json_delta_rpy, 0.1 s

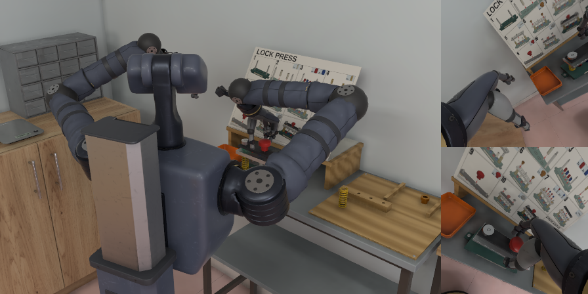R 500 -38 945, 0 -1 -100, 95 -30 0, 58, tips 15 10 124, 24 83 125, 6 84 125, -10 41 66, -22 39 60. L 513 253 1041, 0 0 -100, -96 29 0, 96, tips 15 12 123, 24 -105 124, 6 -106 125, -10 -40 66, -22 -39 59. Base. Camera -777 -562 1561, 81 42 -42, 46 -89 -1

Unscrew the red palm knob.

{"right": {"position": {"x": 0.4, "y": -3.0, "z": 0.0}, "grip": 0.59}}
